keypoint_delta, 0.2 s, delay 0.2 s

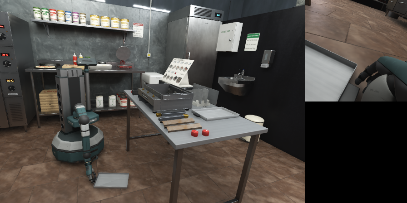R -492 1181 1279, 39 92 2, 4 0 -100, 44, tips 15 7 125, 15 87 126, 6 44 74. Base. Camera 1205, 2 29 96, 100 -6 0

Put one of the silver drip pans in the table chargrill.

R500504498501501505501501496t500500500i500500500m500500500 B500500500
